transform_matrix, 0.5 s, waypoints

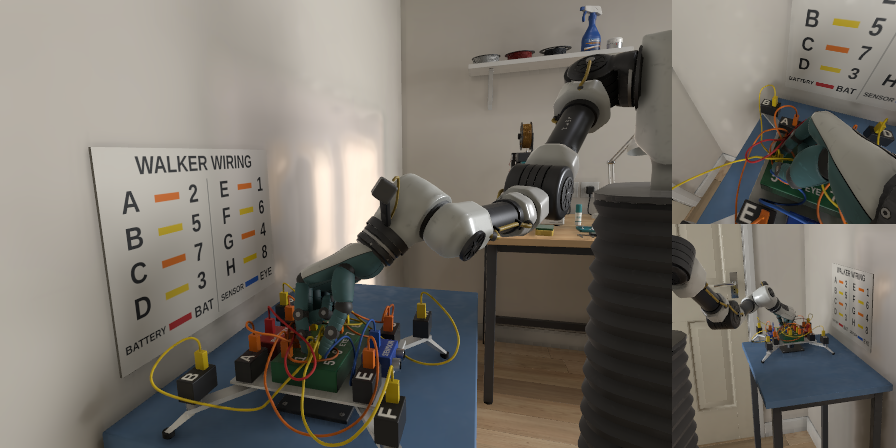R 721 -348 100, 49 19 -85, 36 -93 0, 0, tips 15 37 125, 16 58 126, 6 45 63, -10 43 56, -22 41 51. Base. Camera 1046 -20 324, -74 -65 -16, -66 75 -4
matrix: 0.790 0.365 0.492 0.721 0.310 -0.931 0.192 -0.348 0.528 0.001 -0.849 0.100; gripper: 0.000; thumb: 0.015 0.037 0.125; index: 0.016 0.058 0.126; middle: 0.006 0.045 0.063; ring: -0.010 0.043 0.056; little: -0.022 0.041 0.051
base: 0.000 0.000 0.000

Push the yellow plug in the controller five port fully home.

matrix: 0.789 0.364 0.494 0.721 0.313 -0.931 0.187 -0.349 0.528 0.008 -0.849 0.098; thumb: 0.020 0.072 0.107; index: 0.023 0.023 0.107; ring: -0.011 0.043 0.056; little: -0.021 0.041 0.052
base: 0.000 0.000 0.001
